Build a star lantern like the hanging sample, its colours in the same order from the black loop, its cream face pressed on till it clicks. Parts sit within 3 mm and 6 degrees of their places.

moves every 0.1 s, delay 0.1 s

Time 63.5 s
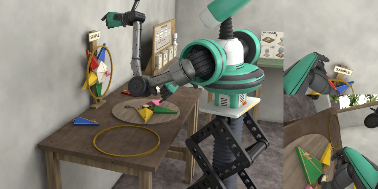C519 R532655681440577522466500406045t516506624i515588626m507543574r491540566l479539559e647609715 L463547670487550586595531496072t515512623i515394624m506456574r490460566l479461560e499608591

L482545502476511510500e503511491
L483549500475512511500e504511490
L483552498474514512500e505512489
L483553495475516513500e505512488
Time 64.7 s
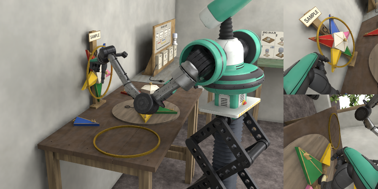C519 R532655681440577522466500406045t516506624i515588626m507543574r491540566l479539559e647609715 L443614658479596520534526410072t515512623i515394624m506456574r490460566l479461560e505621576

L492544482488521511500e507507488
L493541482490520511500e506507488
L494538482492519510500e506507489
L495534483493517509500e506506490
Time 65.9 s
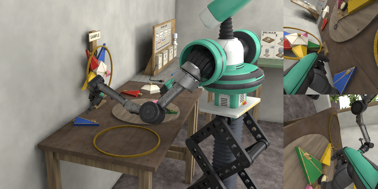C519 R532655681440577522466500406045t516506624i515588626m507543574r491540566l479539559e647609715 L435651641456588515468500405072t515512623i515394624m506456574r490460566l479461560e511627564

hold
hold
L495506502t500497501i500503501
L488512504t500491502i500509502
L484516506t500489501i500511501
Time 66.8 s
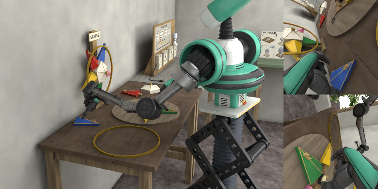C519 R532655681440577522466500406045t516506624i515588626m507543574r491540566l479539559e647609715 L427660644456588515467500405056t515502624i515406625m506456574r490460566l479461560e507624571

L488512504t499500500i500501500m501500500r500500499l500499500
L494506502t500493500i500506500m500500499r500500499l500500499
L499502501t500502499i500495499m500500501r500500501l500500501
hold
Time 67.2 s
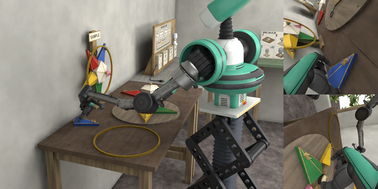C519 R532655681440577522466500406045t516506624i515588626m507543574r491540566l479539559e647609715 L422666646456588515468500405048t515497625i515412626m507456573r490460565l479461559e505621576

hold
Lt500499500i499500500
L500501501t500499500i500501500
L501503502
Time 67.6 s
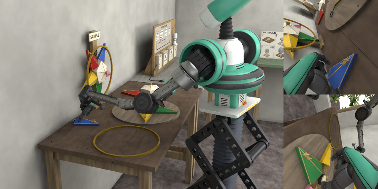C519 R532655681440577522466500406045t516506624i515588626m507543574r491540566l479539559e647609715 L422666646455588515468500405051t515498624i515408625m506456574r490460566l479461559e505621576

L502504503
L502504503
L502504503
L501503503
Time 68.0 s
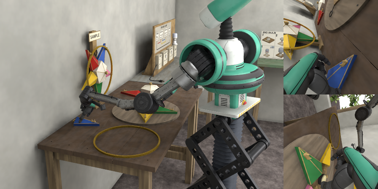C519 R532655681440577522466500406045t516506624i515588626m507543574r491540566l479539559e647609715 L422667647455588515468500405050t515497624i515409625m506456574r490460566l479461559e505621577

L501504502
L501504502
L501505501
L500505500501501500500
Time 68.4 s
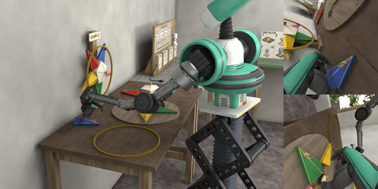C519 R532655681440577522466500406045t516506624i515588626m507543574r491540566l479539559e647609715 L423669648455588515468500405050t515497624i515409625m506456574r490460566l479461559e505621578

L500505500
L500505500
L501505500
L501504500
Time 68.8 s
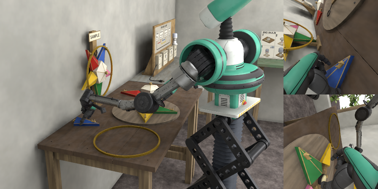C519 R532655681440577522466500406045t516506624i515588626m507543574r491540566l479539559e647609715 L423672648456588516467500406050t515497624i515409625m506456574r490460566l479461560e505621578

L500503500
hold
hold
hold
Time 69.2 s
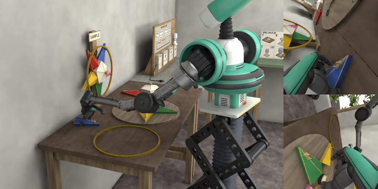C519 R532655681440577522466500406045t516506624i515588626m507543574r490540566l479539559e647609715 L423673648456588516467500406050t515497624i515409625m506456574r490460566l479461559e505621579

Lt500495500i500507500
hold
Lt500495500i500506500
Lt500496500i500506500
Lt500496500i500506500
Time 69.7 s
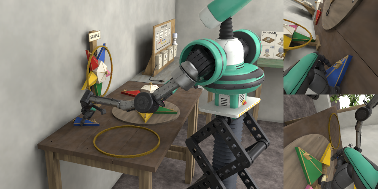C519 R532655681440577522466500406045t516506624i515588626m507543574r491540566l479539559e647609715 L423673648456588516467500406041t515492624i515417625m506456574r490460566l479461559e505621579

Lt500496500i500505500
Lt500496500i500505500
Lt500498500i500502500
Lt500494500i500506500m500500498r500500498l500500499
Lt501489499i501510499m500500497r500500497l501500497
Lt501489499i501511499m500500497r500500497
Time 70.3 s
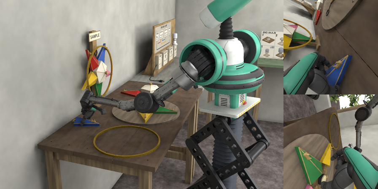C519 R532655681440577522466500406045t516506624i515588626m507543574r491540566l479539559e647609715 L423673648456588516467500406035t515489624i515422625m506456573r490460565l478461559e505621579

Lt501487499i501512498m500500497r500500497l501499497
Li501513498m500500497r500500497
Lm500500497r500500497l500500498
Lm500500497r500500497l500500498
L500494500
L500486500m500500497r500499497l500499498
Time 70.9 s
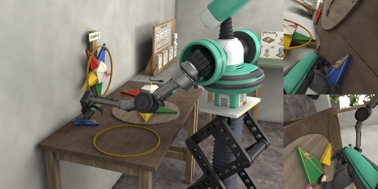C519 R532655681440577522466500406045t516506624i515588626m507543574r491540566l479539559e647609715 L423673648456588516467500406034t515488624i515423625m506456567r490460560l479460554e505621579

L501476499
L503466499t500487499m500500497l500499498
L509463497m500499498r500499499
L520465492
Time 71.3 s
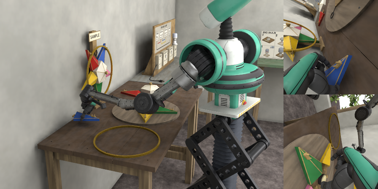C519 R532655681440577522466500406045t516506624i515588626m507543574r491540566l479539559e647609715 L423663648455588516467500406034t515488624i515423625m506456564r490459557l478459552e505621576

L529474489
L534487487r499499499e519518477
L532497488
L525501491
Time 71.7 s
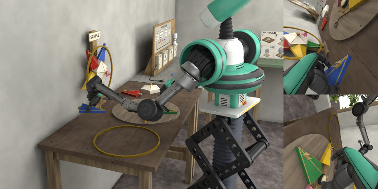C519 R532655681440577522466500406045t516506624i515588626m507543574r491540566l479539559e647609715 L436652643455588516467500406034t515488624i515423625m506455563r490458556l478458551e512629564

L515501495
hold
hold
L500500500
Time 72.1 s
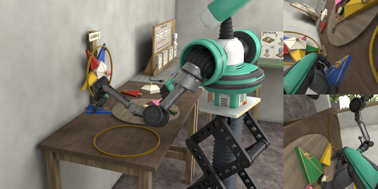C519 R532655681440577522466500406045t516506624i515588626m507543574r490540566l479539559e647609715 L442652641455588516467500406034t515488624i515423625m506455563r490458556l478458551e515630562

hold
B500499500
B502493500
B504485500
B505478499
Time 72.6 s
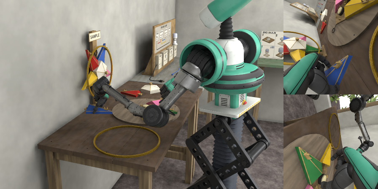C519 R532655681440577522466501406045t516506624i515588626m507543574r490540566l479539559e647609716 L442652641456588516467501406034t515488624i515423625m506455563r490458556l478458551e515630563

B507471499
B509463499
B511456500
B512451499
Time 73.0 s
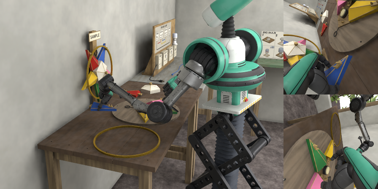C519 R538655693440577522465500406045t516506624i515588626m507543574r490540566l479539559e653609728 L448652653456588516467501406034t515488624i515423625m506455563r490458556l478458551e521630574

B513446499
B514441499
B515436499
B516434499
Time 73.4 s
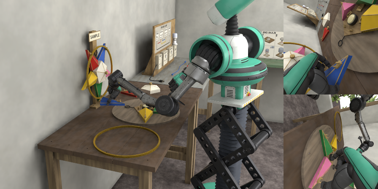C519 R549655714440577522465500406045t516506624i515588626m507543574r490540566l479539559e664609749 L458652675456588516466501406034t515488624i515423625m506455563r490458556l478458551e531630596

R501500501 B517432499
B517430498
B517430498
B517431499
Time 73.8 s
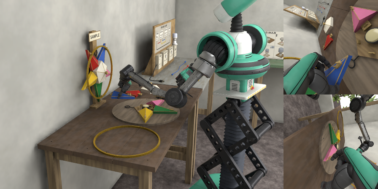C519 R565655745440577523465500406045t516506624i515588626m507543574r491540566l479539559e682609782 L474652707456588517466501406034t515488624i515423625m506455563r490458556l478458551e548630630

B516433499
B516435499
B515438499
B514442499
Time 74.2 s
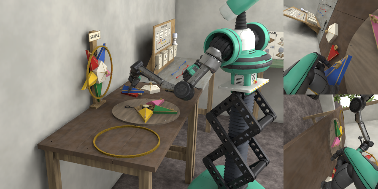C519 R577655769440577523465500406045t516506624i515588626m507543574r491540566l479539559e693609802 L487652730456588517466500406034t515488624i515423625m506455563r490458556l478458551e559630650

B513447499
B512452499
B510459499
B508466499
